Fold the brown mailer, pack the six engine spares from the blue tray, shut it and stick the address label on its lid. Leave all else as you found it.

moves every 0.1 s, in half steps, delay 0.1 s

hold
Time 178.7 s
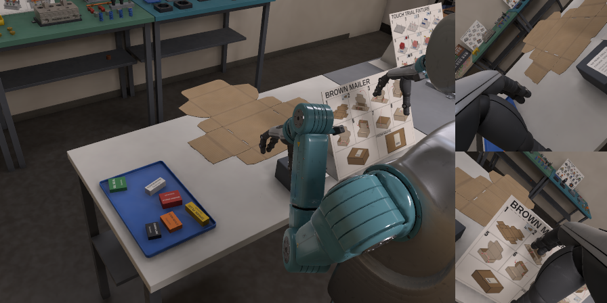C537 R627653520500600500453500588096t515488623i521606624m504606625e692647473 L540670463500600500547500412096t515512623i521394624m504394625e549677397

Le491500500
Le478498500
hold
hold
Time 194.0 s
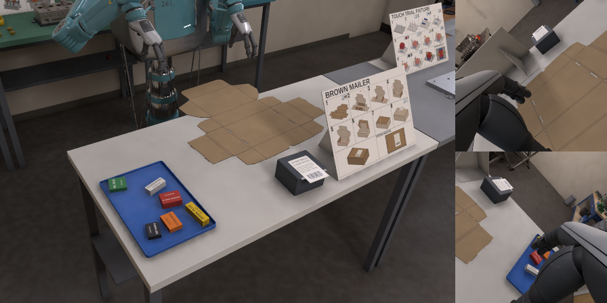C537 R449653564500600500564500424096t515488623i521606624m504606625e375647595 L522670637500600500436500577096t515512623i521394624m504394625e501677701

B501510501
hold
hold
hold
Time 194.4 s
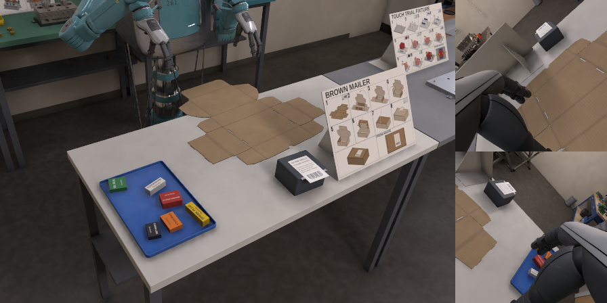C537 R451653565500600500565500424096t515488623i521606624m504606625e377647596 L523670638500600500436500576096t515512623i521394624m504394625e503677702

hold
hold
hold
hold
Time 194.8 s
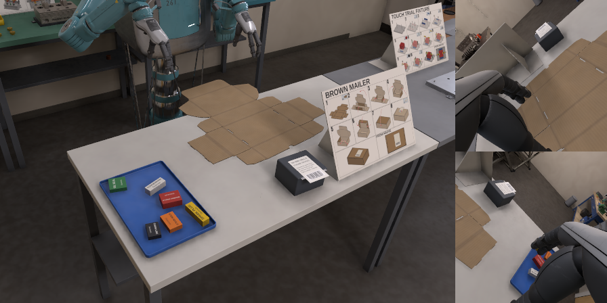C537 R451653565500600500565500424096t515488623i521606624m504606625e377647596 L524670638500600500436500576096t515512623i521394624m504394625e503677702

B503502499
B511508496
B521516493
B525519493
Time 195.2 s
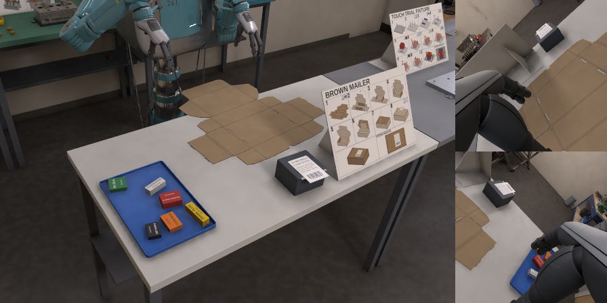C537 R452653564500600500564500423096t515488623i521606624m504606625e379647596 L526669637500600500436500577096t515512623i521394624m504394625e506677701

B520515495
hold
hold
hold
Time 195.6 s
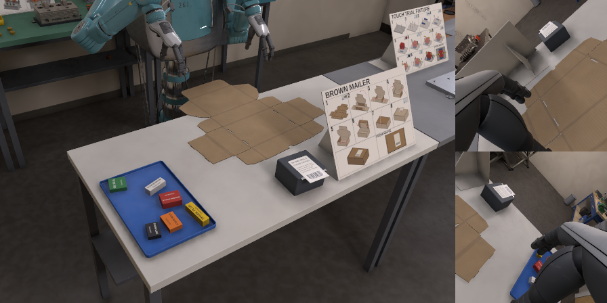C537 R460653562500600500563500422096t515488623i521606624m504606625e387647595 L534670634500600500437500578096t515512623i521394624m504394625e515677698

hold
hold
hold
hold
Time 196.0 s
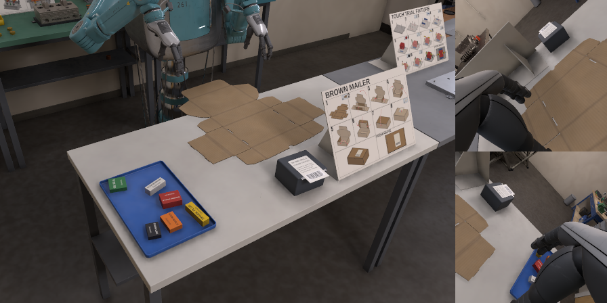C537 R460653562500600500563500422096t515488623i521606624m504606625e386647595 L534670634500600500437500578096t515512623i521394624m504394625e515677698

hold
Li499500500m500510500
Li497500500m500534493
Li495500500m501554471
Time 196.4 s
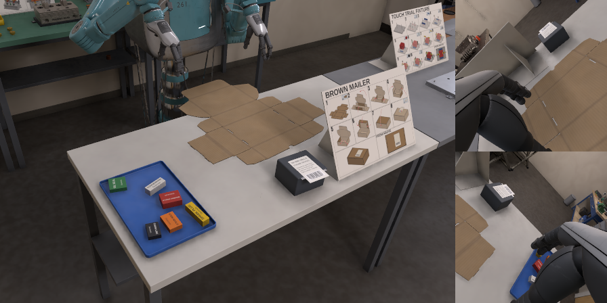C537 R460653562500600500563500422096t515488623i521606624m504606625e386647595 L534670634500600500437500578096t515512623i521394624m504401625e515677698

Li495500500m502548457
Lm502526462
hold
Lm500502493
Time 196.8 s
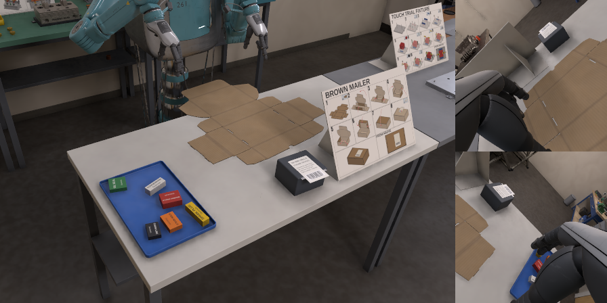C537 R460653562500600500563500422096t515488623i521606624m504606625e386647595 L534670634500600500437500578072t515512623i515395624m506456579e515677698

Lm500500495
hold
hold
hold
hold
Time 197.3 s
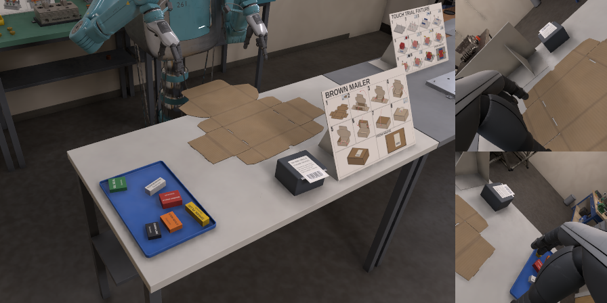C537 R459653562500600500563500422096t515488623i521606624m504606625e386647595 L534670634500600500437500578072t515512623i515395624m506456574e515677698

Ri499500500m500495500
Ri497500500m500471496
Ri495500500m501447477
Rm502448460
Ri497500500m502470456
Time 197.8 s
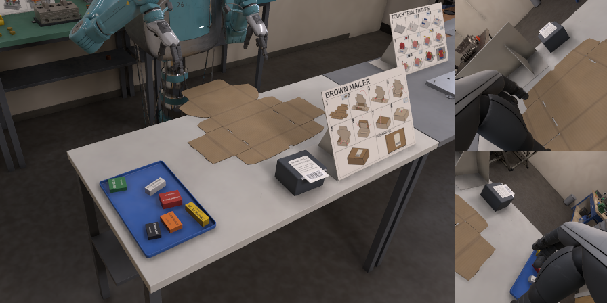C537 R459653562500600500563500422081t515488623i517605624m505562612e386647595 L534670634500600500437500578072t515512623i515395624m506456574e515677698

Rm501490472
Rm500499489
Rm500499497
hold
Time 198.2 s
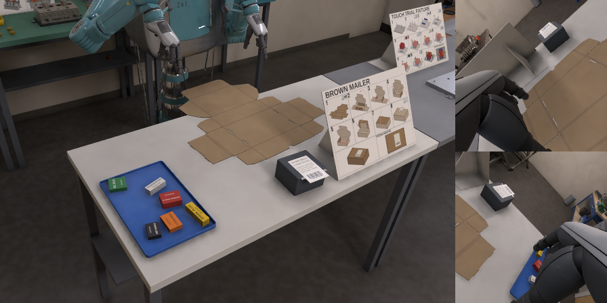C537 R459653562500600500563500422072t515488623i515605624m506544575e386647595 L534670634500600500437500578072t515512623i515395624m506456574e515677698

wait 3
R500504500 L500504500
R500516500e499512498 L500514500e495516498
R500528500e498526496 L500528500e493530495
R502540499e499538494 L500540500e492542493
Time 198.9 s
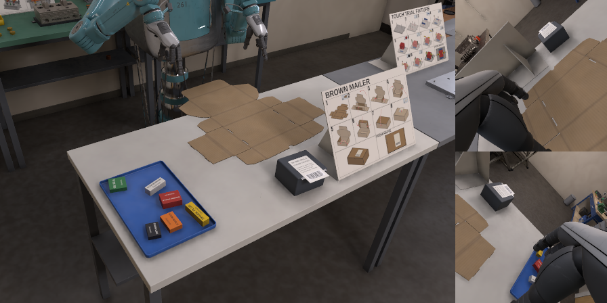C537 R459656562500600500563500422072t515488623i515605624m506543575e386650595 L534672634500600500437500578072t515512623i515395624m506456574e514680698

R501548497e497542495 L502548499e487548495
R499556498e495546498 L502558499e479552499
R500550500e496544497 L499550498e480548496
R500544500e499542494 L500544500501500502500e488544493
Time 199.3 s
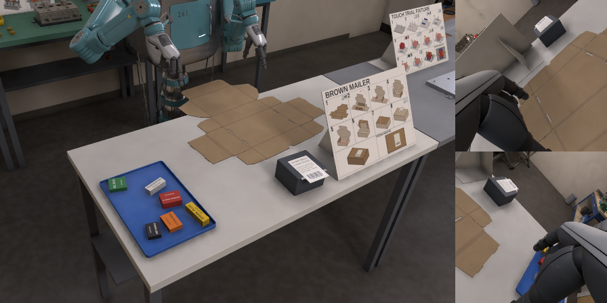C537 R460667562500600500563500422072t515488623i515605624m506543575e385660594 L534683634500600500437500578072t515512623i515395624m506456574e510691697

R500542500e499540494 L502548499503500501500e495544494
R500544500501500502500e499540494 L503554496503500501500e498546496
R500542500e499540494 L503554496504500503500e501546497
R500542500e499540494 L503556496504500503500e501546497
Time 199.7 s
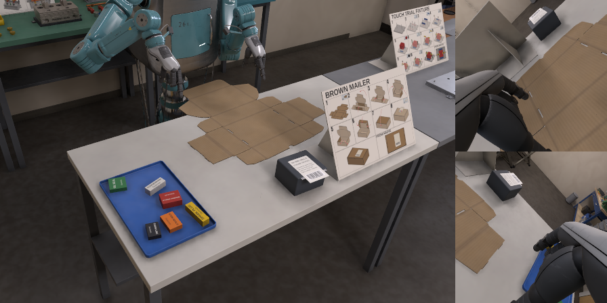C537 R460676562499600500563501422072t515488623i515605624m506543575e385668593 L534694633499600502437498578072t515512623i515395624m506456574e510701696

R500542500e497540495 L503556496504500503500e501546497
R500540500e497538493 L503554496504500503500e503546496
R500540500e497538493 L503554496504500503500e503546496
R500540500e497540493 L503556496504500503500e503546496
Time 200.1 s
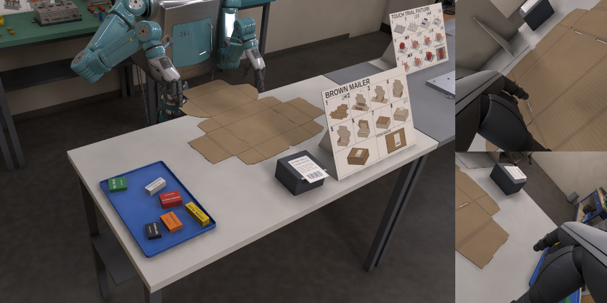C537 R460684562499600500563501422072t515488623i515605624m506543575e384675592 L535704633497600504437495578072t515512623i515395624m506456574e510708696

R500540500e497538493 L503556496504500503500e503546496
R500540500e495536494 L503556496504500503500e503546496
R500534500e496534491 L503550496504500503500e504544494
R498524501e498530487 L502536499e506540488
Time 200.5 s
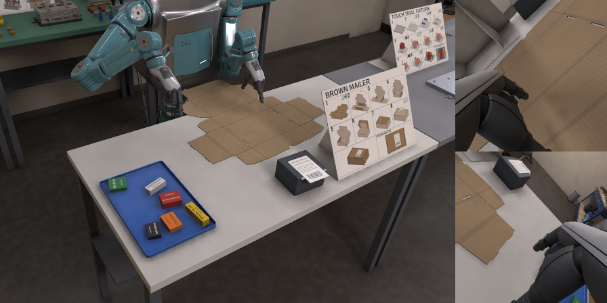C537 R460693562499600500563500422072t515488623i515605624m506543575e384683590 L535717632495600507437491578072t515512623i515395624m506456574e510718695

R498510501499500498500e497514493 L502518499e504524489
L500506500
hold
hold
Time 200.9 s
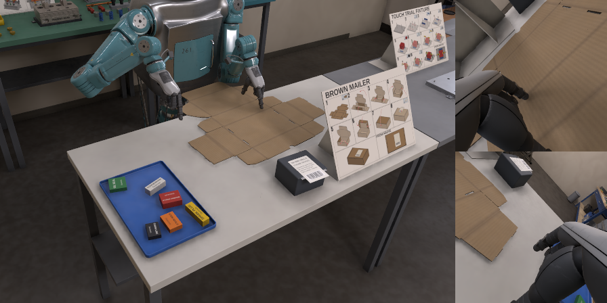C537 R460695562500600500563500422072t515488623i515605624m506543575e383687588 L536721632494600508437490577072t515512623i515395624m506456574e511724693

hold
hold
hold
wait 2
R523510493496484500500t500505501i500491501 L521502488498516496500t500495502i500510502e541500507
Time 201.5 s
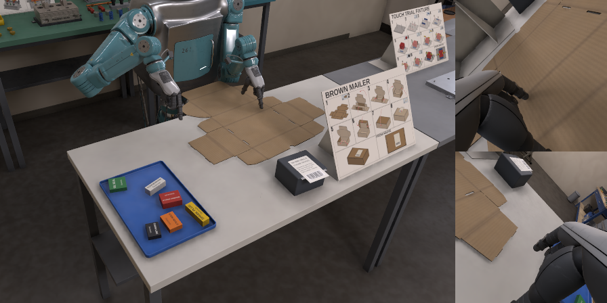C537 R459696562500600500563500422072t515488623i515605624m506543575e383687588 L535721632494600508437490577072t515512623i515395624m506456574e511724694

R544518486491470500500t500510501i500485501 L542502476496530491500t500490502i500516501e580498515
R555524480488464499500t500512501i500485497 L552502470495536489500t500489501i500516497e596494520
R553524481488462499500t500511499i500487489 L551500471493538490500t500489499i500512490e596488525
R553522481488462497500t500511493i501488483 L549500472493538490500t500491496i501511483e595482528
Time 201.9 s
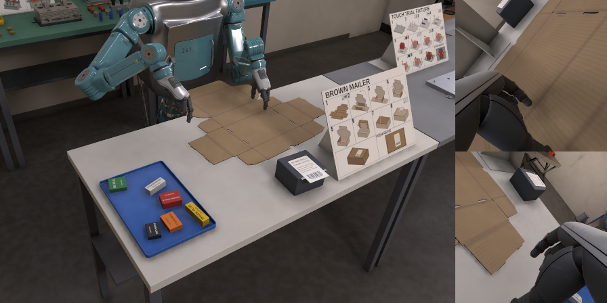C537 R470700558501600493580495441049t515501624i515585621m506543575e388689588 L545722626503600505458497591049t515500625i515415621m506456574e530722697

R553522481488464497500t500512486i501490487 L551500471493538490500t500490490i501510487e593476531
R553524481488464499500t501511484i501492493 L551502473493538490500t500488484i501508493e582472527
R553522481488464499500t501510489i500497499 L551502473493538490500t500490486i500503498e561476522
R553522481488464497500t500505495i500497500 L551502473493538490500t500492494
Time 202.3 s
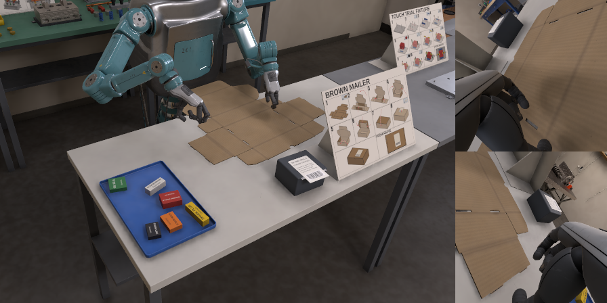C537 R480704554504599486592490462029t516514610i517574608m506543575e393692587 L555722621510599499481503598031t516487612i516425608m506456574e544718701

R551522482488462497500t500503498 L551500471492538488500t500498502i501506499m500500499
R551524482488462497500 L551500471492538488500t500500499i500502500m501500500
R553524481488464497500t500504499i500497499m500500499 L551502473493538490500t500499497
R552522479487464500500t500502500i500500499 L551502473493538490500t500499497
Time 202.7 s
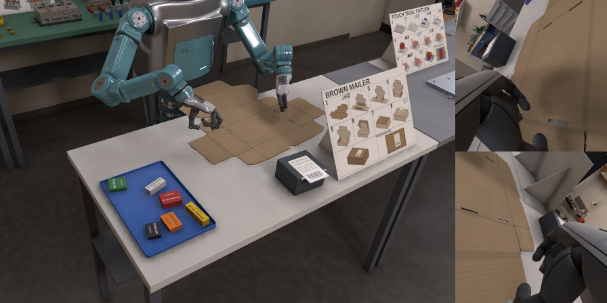C537 R493710549512597478599486493023t516519606i517572608m506543574e403694585 L568722613518598490513508599025t516482608i517428607m507456574e555711703

R550522480487464500500t500501500i500499500 L551500473492538488500t501498498
R551522482488464499500i500501500 L551500473492538488500t501496499i501503499m500500499
R553524481488462497500m500500501 L550502474495536489500t500492498i501508497m500500497
R552524479488462497500i500501500 L552502475495536489500t499500500i500501500m499500500
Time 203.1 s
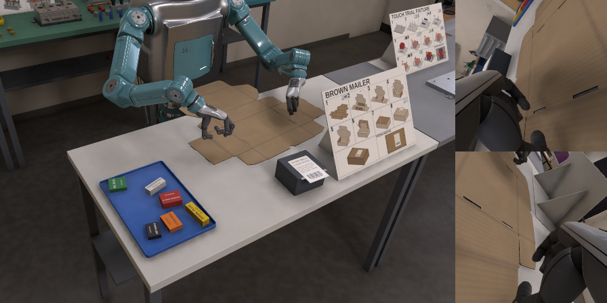C537 R505714545519595474597487522022t516521606i517572607m506543574e415693583 L579722607521596479541510591019t517478606i517431606m507456573e561704700

R550524480488464499500 L551502473492538488500t500501501i499496502
R550522480487464500500 L551502473492538488500i499494502m500500502
R552522479487464500500 L551502473494538487500
R552522479488464499500 L553500472494538487500i500499500
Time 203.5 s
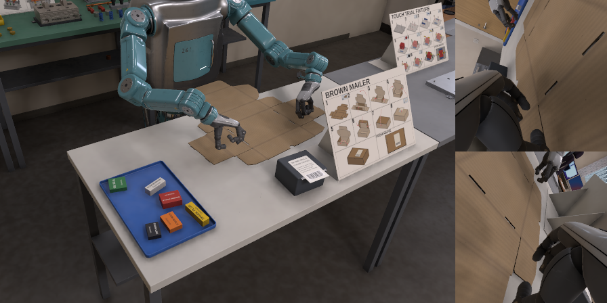C537 R516719540527592472587489548022t516521606i517572607m506543575e430689582 L590722601522592469565510575022t516478607i517427608m506456574e565695692

R549520481488466499500 L548500475495534489500
R530514488491478500500 L529502486497520493500
L509502496
hold
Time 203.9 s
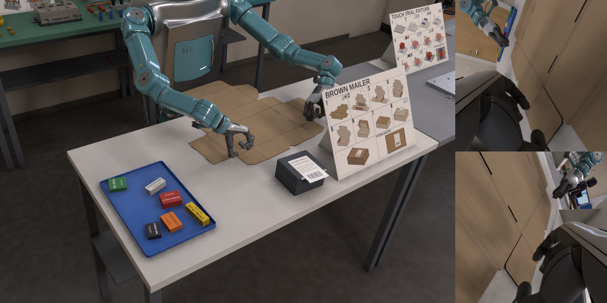C537 R523722538532590472577492563022t516521606i517572607m506543575e442682583 L597722597520590462577509563022t517478607i517427608m506456574e566685684

hold
R500502500500500500500
hold
R500500500 L501500502500502500500
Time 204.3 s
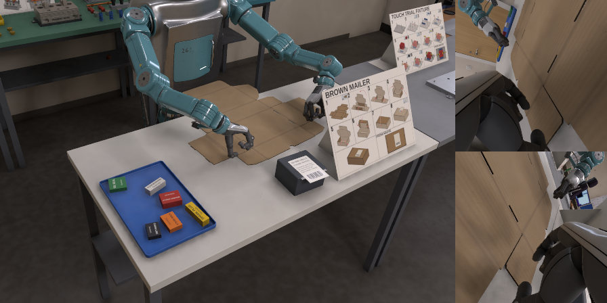C537 R523722538532590472577492563022t516521606i517572607m506543575e441683583 L597722597521590463577509563022t517478607i517427608m506456574e566685684

hold
hold
hold
B505502502
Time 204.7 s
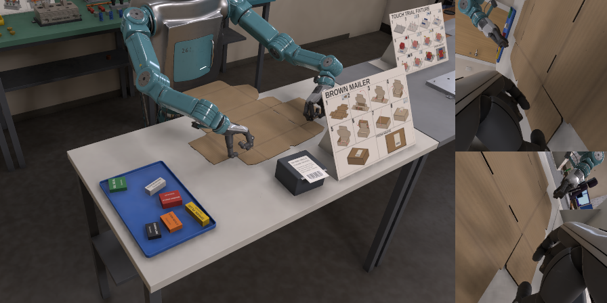C537 R523722538532590472577492563022t516521606i517572607m506543575e441683583 L597722597521590462577509563022t517478607i517427608m506456574e566685684

B510504504
B510504504
hold
hold
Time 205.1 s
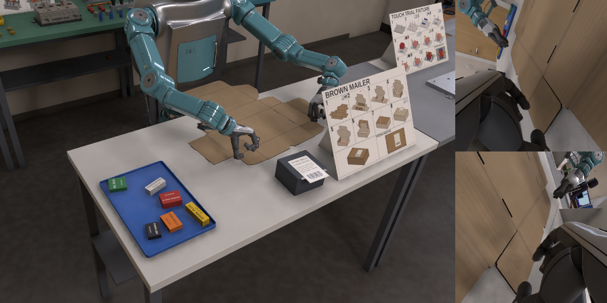C537 R528722536532591472577492563022t516521606i517572607m506543575e446683581 L602723597521590463577509564022t517478607i517427608m506456574e569685683

hold
hold
hold
hold
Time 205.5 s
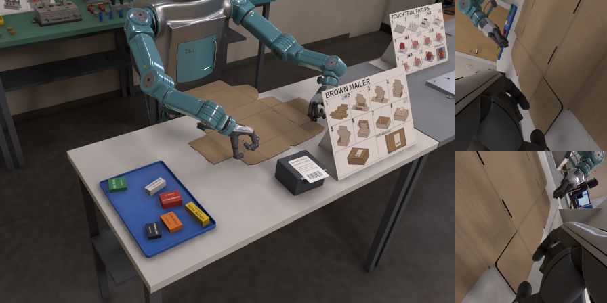C537 R528722536532590472577492563022t516521606i517572607m506543575e446683581 L601722597521590463577509563022t517478607i517427608m506456574e569685683

hold
hold
R494516496 L496516495
R488530493 L491530491
R490534494 L492534493500502500500
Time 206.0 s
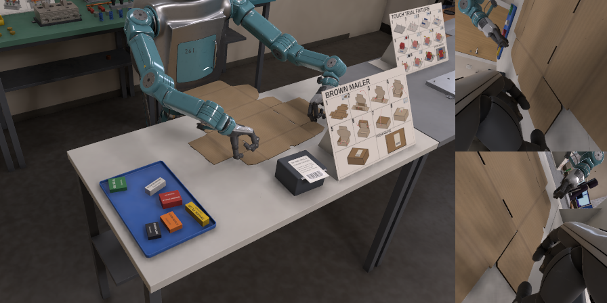C537 R527724536532590472577492563022t516521606i517572607m506543575e445684581 L600724596521590463577509564022t517478607i517427608m506456574e568686683

R496526497 L498526496
R500514500 L500514500
Rt500501500
R500506500
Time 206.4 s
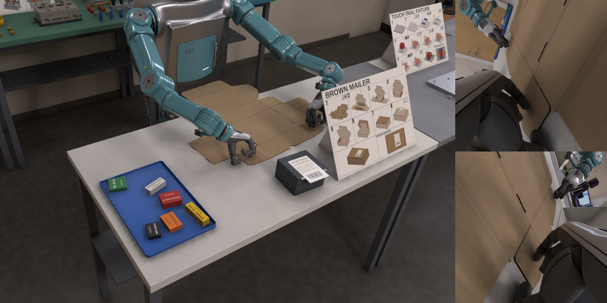C537 R526728535533590472577492563022t516521606i517572607m506543575e446684582 L600728596521590462577509563022t516478606i517427608m506456574e568686682

Rt501501501 Lt501501500
R500506500t501500501
hold
R503508501i500501501 L499506498
R504508500t502500501 L496508497t501501501
R508508503502500499500 L493508495
R512508507 L491508491
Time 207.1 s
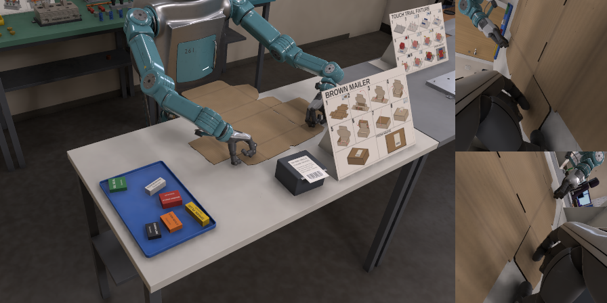C537 R526728536533590472577492563022t516521606i517572607m506543575e446684582 L599728595521590462577509563022t516479606i517428607m506456574e567686682

R513508509 L489508490
R511508508 L489506490
R507500505 L492500493
R507492505 L493492495t502499500
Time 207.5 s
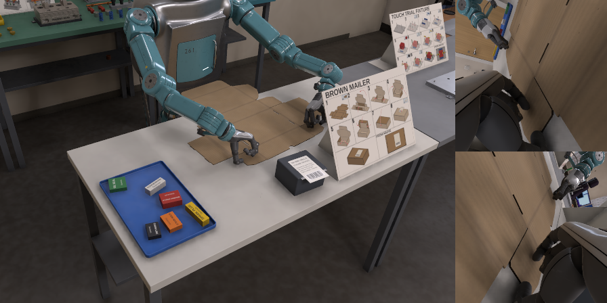C537 R528728537533590472577492563023t516521607i517573608m506543575e447684582 L598728594521590462577508563023t516480607i517428608m506456574e567686681

R507482505 L493480495t502498500
R508470507t501502499i500499500 L492470493t501497499
R511462510 L489464490
R516462515t500504498 L482462486t499495498
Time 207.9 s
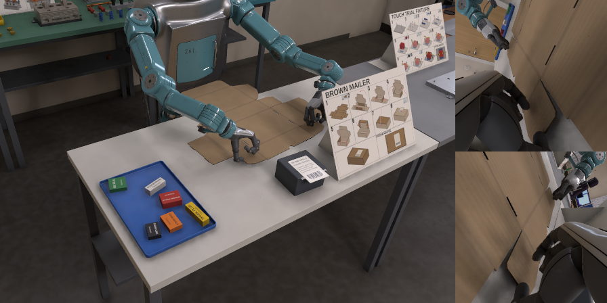C537 R529725537533590472577492563025t518519608i517573608m506543575e447684582 L597725594521590463577508563025t518482608i517427608m506456574e567686681

R523462520 L475460481
R530460526t499506497 L468460475t499494497
R540466532 L462466467t500493497
R546476536502502499500t500503499i500499500 L458476463t500497499
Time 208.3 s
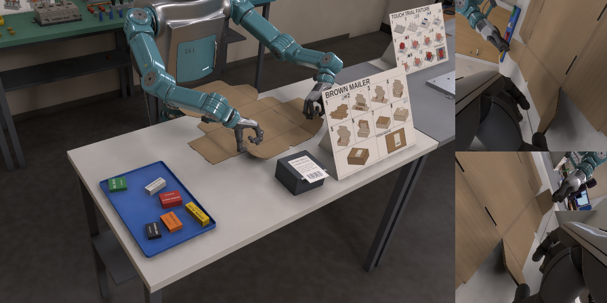C537 R533714541533590472577492563024t516519606i517572608m506543575e448681582 L593714590521590462577508563024t516481606i517427608m506456574e567683679

R549488537502512499500t501503500i501496499m500500499 L454488460t501497500i501504499m500500499
R551500533501524502500t501503500i500495498m500500497 L454500460i501505499m500500497
R553512532501532502500t502504500i501495498 L454512460t502497501i501505499
R553522532502534499500t502504501i501496499m500500497 L457520461t502496501i500505499m500500497
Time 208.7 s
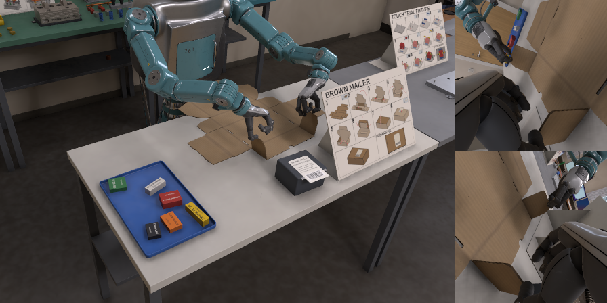C537 R541709547530590469582492556019t515523605i517569607m506543573e451681583 L585709584521590462577508563019t514477604i517430607m506456573e564682675

R548532530501534497500t502503501i501496499m500500497 L458532463t502496501i500505499m500500497
R545536529501536497500t501502501i500496499m500500497 L459540464t503498501i501504499m500500497
R540538528499536498500t501504500i500495500m500500497 L463540469t502498500i501503499
R531544523499534498500t501502500i500498501m500501498 L469544477t501499500i500501500
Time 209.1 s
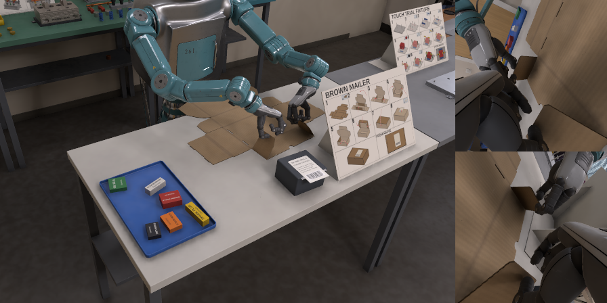C537 R552716554520590462595492530010t517528605i518563605m506543569e456687589 L575716575520591463577509563011t517472605i518437606m506456569e558683669

R520554515500534500500t501502500i500498501m500501500 L479554484t501498501i500501501
R512554507500532500500t500503500i500498500m500500501 L488554488i500502501m500500501
R506538504500518500500t500503500i500497500e503512512 L496538495t500497500i500503500
R501520502500506500500t500500501i499503501m500500503 L497520499t500496499i500504499m500499500
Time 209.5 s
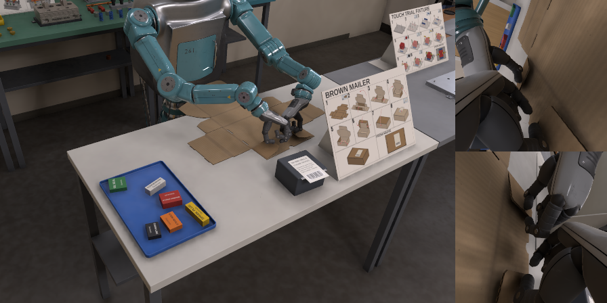C537 R555725556511590459599492508007t517531605i518561606m506544568e459691593 L571725572520590463577509563008t518470605i518438607m506456569e554684667

R500518500t502498503 Lt501501502i500497501m500500505
Rt503497504 L496516497t502502504i499496502
Rt504497504m500500502 Lm500501504
R502518499t504496504m500500502 Lt503503504m500500502
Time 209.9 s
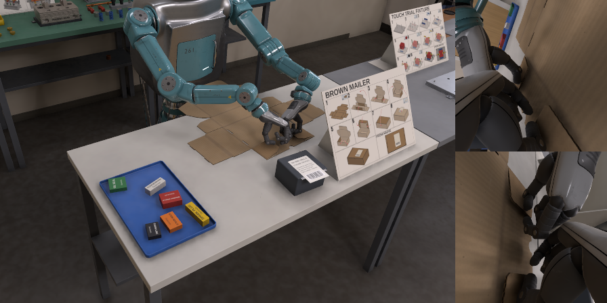C537 R555726557511590458599491506006t515532604i518563607m506544571e459691593 L571726572521590462577509563006t516468604i518437608m507457573e554684667

Rt505496505m500500502 Lt503504505
R499512498m500500502 L499512498t504504505
R492484493t506496505 L506482504t504504505
R485450487500498500500t506491505i500503500 L516448510t504507505i500497499
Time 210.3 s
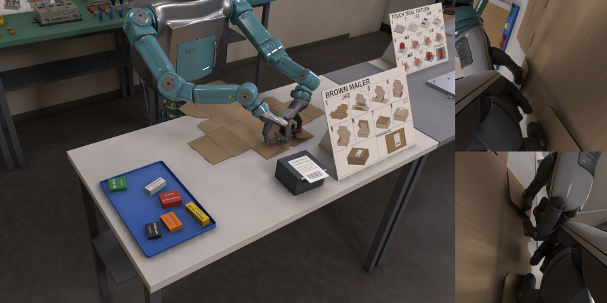C537 R555725556510590459599491506007t517532605i518564607m506544574e459691593 L571725572521590462577509563007t517469606i518436608m507457574e554684667

R479426484499492498500t503490504i499504500 L525418519t502508503i500496500
R477428484500484500500t500495501 L530414530t500503500i500498500
R479448484500478500500t497501497i500501500 L541428545501500502500t497504499i499495500
R480462485500472500500t496504496 L551444560504500503500t497503497i499494500
